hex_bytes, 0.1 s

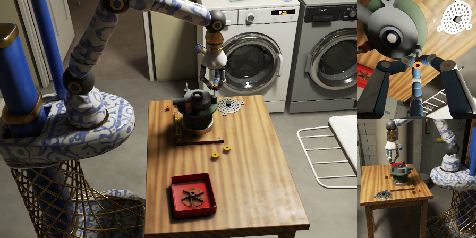R 97 787 1226, 0 100 0, 99 0 16, 10, tips 0 -11 146, 13 7 147, -11 7 146. Base. Camera 1784, -3 61 79, 100 4 0

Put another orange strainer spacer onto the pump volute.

80080081E800800800FFF800800800800800800800800800800800800
